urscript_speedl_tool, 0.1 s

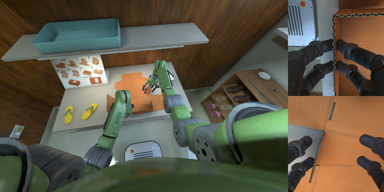R 39 714 489, -32 93 -18, -81 -37 -46, 66, tips 18 -41 146, 18 41 146, -18 41 147, -18 -41 147. L -116 715 272, 1 100 1, -15 -1 99, 0, tips 19 5 145, 18 -7 145, -18 -6 146, -18 6 146. Base. Camera 785, 0 86 51, 100 0 0

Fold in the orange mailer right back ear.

speedl(in_tool([-0.062, 0.100, 0.039, 0.29, -0.21, 0.66]), a=5) # right
rq_move(121) # right
set_thumb([0.000, 0.000, 0.000]) # right
set_index([0.000, 0.000, 0.000]) # right
set_middle([0.000, 0.000, 0.000]) # right
set_ring([0.000, 0.000, 0.000]) # right
speedl(in_tool([0.000, 0.000, 0.000, 0.00, 0.00, 0.00]), a=5) # left
rq_move(254) # left
set_thumb([0.000, 0.000, 0.000]) # left
set_index([0.000, 0.000, 0.000]) # left
set_middle([0.000, 0.000, 0.000]) # left
set_ring([0.000, 0.000, 0.000]) # left
set_base([0.000, 0.000, 0.00])
